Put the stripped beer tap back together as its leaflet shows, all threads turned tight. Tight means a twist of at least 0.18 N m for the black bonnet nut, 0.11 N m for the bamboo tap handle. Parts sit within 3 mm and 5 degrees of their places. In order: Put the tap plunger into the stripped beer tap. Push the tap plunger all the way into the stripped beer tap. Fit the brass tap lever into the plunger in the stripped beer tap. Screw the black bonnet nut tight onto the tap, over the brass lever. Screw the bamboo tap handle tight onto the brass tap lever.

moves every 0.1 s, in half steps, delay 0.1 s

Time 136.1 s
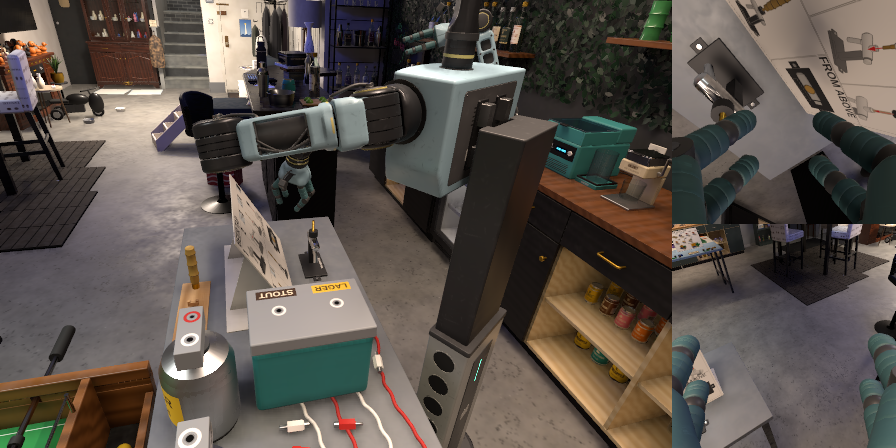C530 R562525601410535525529507596112t519434631i519566631m481566631r481434631e633573560 L470620501483595526403479513038t518527631i519473632m481473631r481527631e452556415

L435452475521382475500
L434454473521382475500
L434456473522382474500
L434458472523384476500
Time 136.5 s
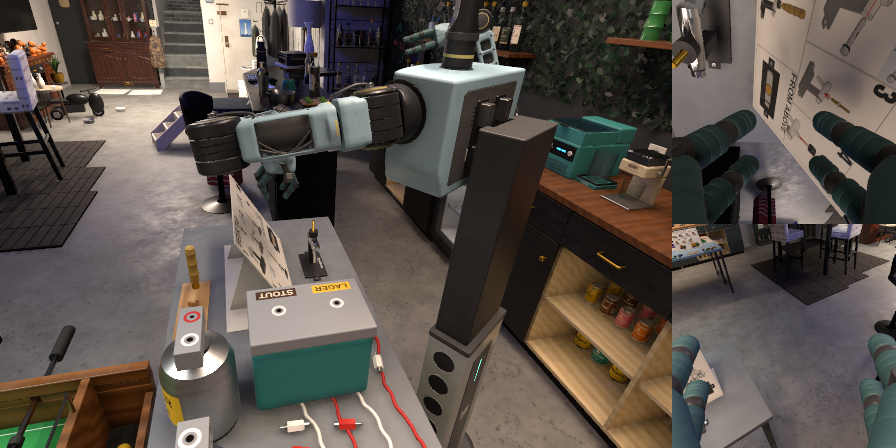C530 R561525601410535525529507596112t519434631i519566631m481566631r481434631e633573560 L458612497479595525417496445038t518527631i519473631m481473631r481527631e452553408

L435462469524384478500
L434466467524384478500
L433470463526382477500
L430474462528382479500
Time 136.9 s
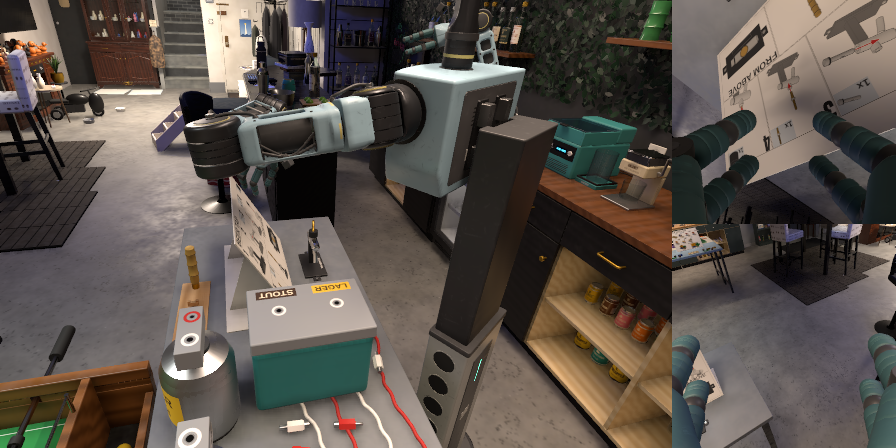C530 R562525601410535525529507596112t519434631i519566631m481566631r481434631e633573560 L447606493476594523472516405038t518527631i519473632m481473631r481527631e454552403

L429480460529384481500e508486471
L429486458527384481500
L431492458530384482500
L433500457530384482500
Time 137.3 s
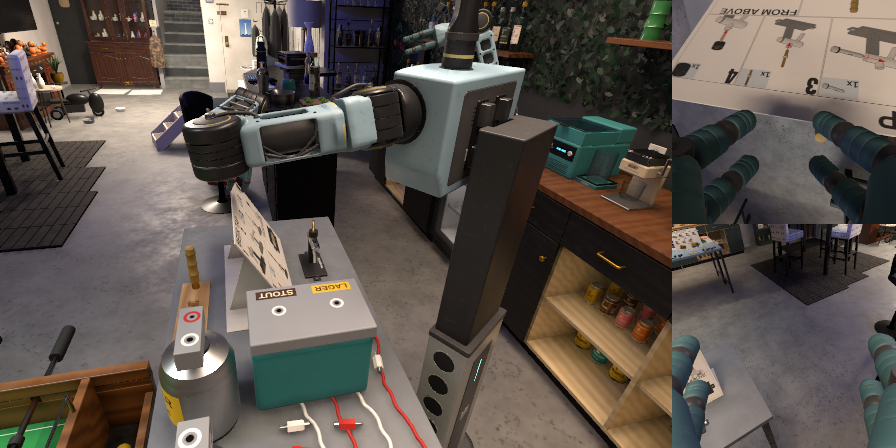C530 R561525601410535525529507596112t519434631i519566631m481566631r481434631e633573560 L434602486473594520541530414038t518527631i519473632m481473631r481527631e455550398

L432508455532384484500
L434518454532384484500
L436528454532384484500
L441540456532384484500
